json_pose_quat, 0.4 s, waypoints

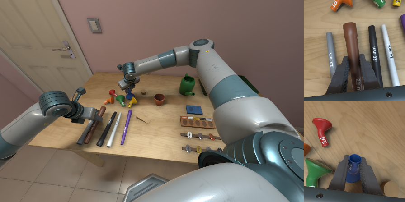R 731 -130 55, 50 4 -87, 22 -97 8, 25. L 555 100 61, 33 -19 -92, -50 -86 0, 25. Base. Head -26 46. Camera 129 -35 548, 63 -30 -72, -43 -90 0
{"right": {"position": [0.731, -0.130, 0.055], "rotation": [0.009, 0.959, 0.117, 0.258], "gripper": 0.025}, "left": {"position": [0.555, 0.100, 0.061], "rotation": [0.051, 0.946, -0.256, 0.191], "gripper": 0.025}, "base": [0.000, 0.000, 0.000], "head": [-0.450, 0.798]}

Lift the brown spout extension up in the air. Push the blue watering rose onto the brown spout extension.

{"right": {"rotation": [0.008, 0.959, 0.117, 0.257], "gripper": 0.000}, "left": {"position": [0.565, 0.109, 0.144], "rotation": [0.051, 0.947, -0.256, 0.188], "gripper": 0.001}}
